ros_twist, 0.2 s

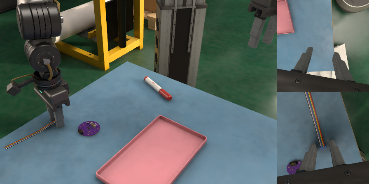R 538 -509 12, 0 0 -100, -84 -54 0, 28. L 567 15 235, 0 -8 -100, -44 90 -7, 46. Camera 1177 -363 548, -81 10 -58, 13 99 0

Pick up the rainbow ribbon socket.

right_twist: {linear: {x: 0.001, y: 0.001, z: 0.015}, angular: {x: -0.01, y: 0.00, z: 0.00}}
right_gripper: {position: 0.028}
left_twist: {linear: {x: 0.000, y: 0.000, z: 0.000}, angular: {x: 0.00, y: 0.00, z: 0.00}}
left_gripper: {position: 0.046}
